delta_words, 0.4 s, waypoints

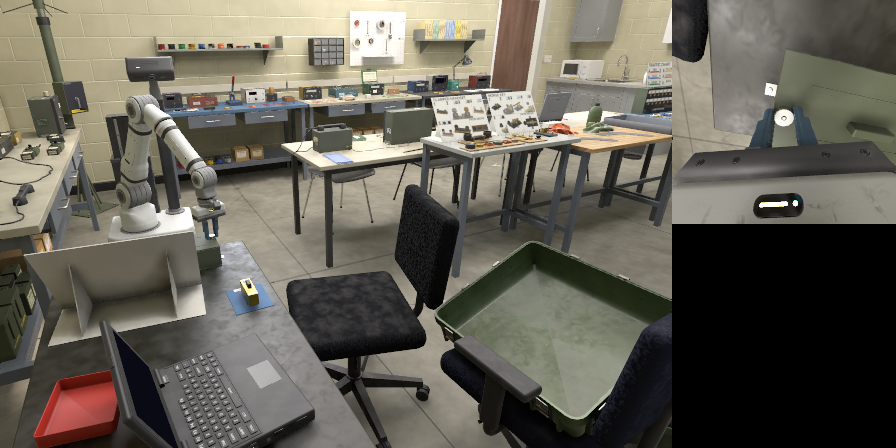R -476 657 1456, -1 100 1, -73 0 -68, 25. Base. Camera 1448, 0 39 92, 100 1 0

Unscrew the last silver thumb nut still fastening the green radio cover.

R up 2 tipaway 0 open 15
